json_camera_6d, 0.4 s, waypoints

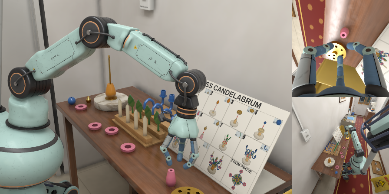R 102 199 1004, -12 96 27, 95 3 32, 40, tips 0 -28 146, 24 14 147, -24 14 147. Base. Camera 669, -1 -93 -38
{"arm": {"position": [0.102, 0.199, 1.004], "rotation": [-0.297, -0.290, 0.910, 0.948, 0.026, 0.318], "gripper": 0.040, "thumb": [0.000, -0.028, 0.146], "index": [0.024, 0.014, 0.147], "middle": [-0.024, 0.014, 0.147]}, "base": [0.000, 0.000, 0.000]}

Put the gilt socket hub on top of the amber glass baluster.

{"arm": {"position": [0.130, 0.245, 0.945], "rotation": [-0.088, -0.215, 0.973, 0.992, 0.067, 0.104], "gripper": 0.041, "thumb": [0.000, -0.029, 0.147], "index": [0.024, 0.014, 0.147], "middle": [-0.025, 0.014, 0.147]}, "base": [0.000, 0.000, 0.000]}
